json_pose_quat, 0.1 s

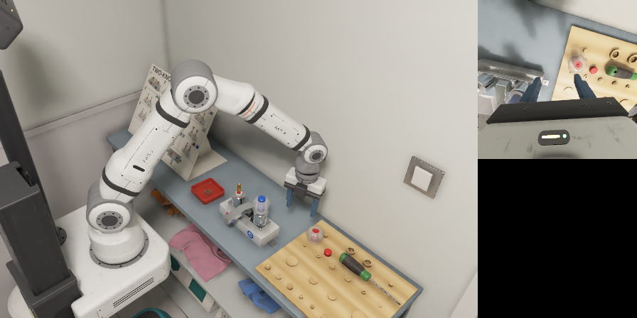R 521 -275 976, -1 1 -100, 30 -95 -1, 66. Base. Camera -249 -807 1873, 54 57 -62, 74 -68 2
{"arm": {"position": [0.521, -0.275, 0.976], "rotation": [0.005, -0.989, -0.150, 0.005], "gripper": 0.066}, "base": [0.000, 0.000, 0.000]}

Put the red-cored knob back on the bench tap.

{"arm": {"position": [0.535, -0.311, 0.945], "rotation": [0.003, -0.984, -0.178, 0.005]}}
